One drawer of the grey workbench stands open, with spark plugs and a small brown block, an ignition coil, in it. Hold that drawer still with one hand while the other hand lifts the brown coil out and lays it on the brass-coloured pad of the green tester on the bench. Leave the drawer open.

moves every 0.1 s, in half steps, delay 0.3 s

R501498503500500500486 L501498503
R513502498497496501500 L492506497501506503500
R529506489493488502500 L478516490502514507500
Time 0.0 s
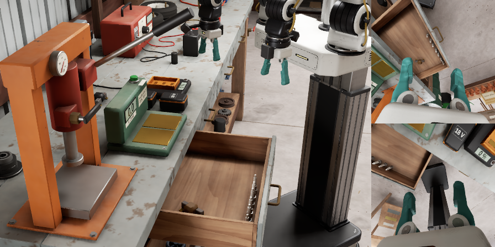C528 R518648649500600500447500585072e562551697 L562639578500600500553500415072e612549626

R552510480486480504500 L460528482502522513500
R567514473482474504500 L447536477500528517500
R577518468480470508500 L439542474502534520500
R580518467480468508500 L436544471501536522500
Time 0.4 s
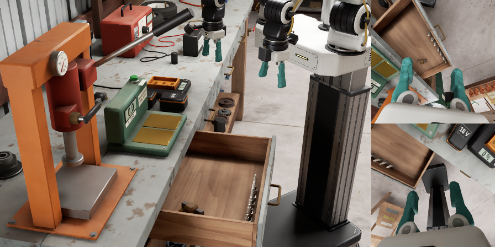C528 R523649647499600496441503581058e564550698 L558642576496600501545503411072e609550622

R580516467480468510500 L436544471498536523500
R579518469480468510500 L436544471496534524500
R579518469479468512500 L436544471496534524500
R581516469481468512500 L436544471494534523500
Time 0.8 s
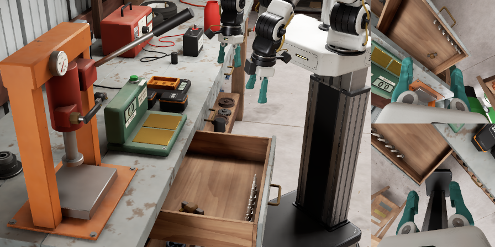C528 R537653641496599484427508568058e568548699 L547650571486599505526508404072e604555615

R579516469480470514500 L436544471494534523500
R579518469480470514500 L435542473493534525500
R576518470482472515500 L438542472491532525500
R576516472484472516500 L438540472489532524500
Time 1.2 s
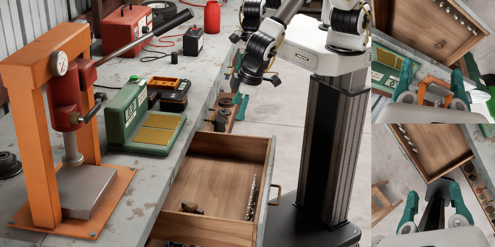C528 R552657634492595469413509549058e572548699 L533659566473596508501508400072e599564605

R568514475485476514500 L437540473489530524500
R556510480487480512500 L439540474489530526500
R539506486490486509500 L445536476488526523500
L454528480489522519500
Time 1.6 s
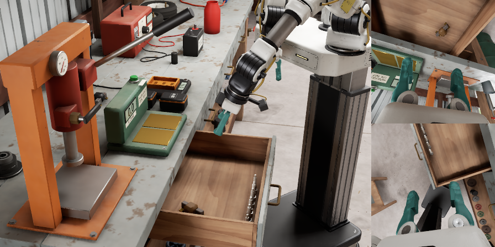C528 R567660627490590457405504530058e579549694 L521668560461591511477502403072e595577595

L468518489493514513500
L484508497495506507500
hold
R503498503
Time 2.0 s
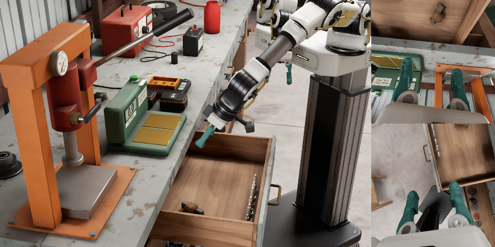C528 R573662624489587452403500523058e589550690 L510675555451586514461492408072e592591589

hold
L502498501
hold
R501498504
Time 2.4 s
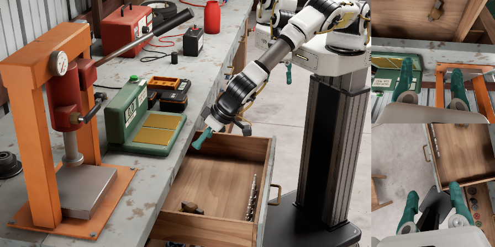C528 R573662624489587452403500523058e589550690 L509676555449585513460490409072e592594588

R502496505
hold
hold
hold
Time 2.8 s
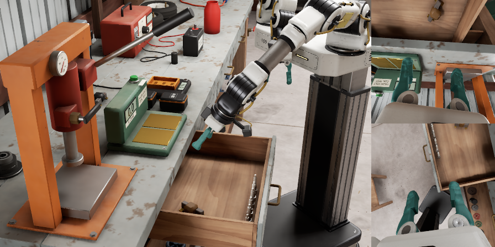C528 R573661624489587452403500523058e589550690 L509676555449585513460490409072e592594588

hold
R501504504 L501504504
R501514504e498516499 L501514504e498518499
R501528503e497530501 L501526503e500532500
R501538503e497542503 L501536503e500544500
R501546503e499546496 L501544503e498548499
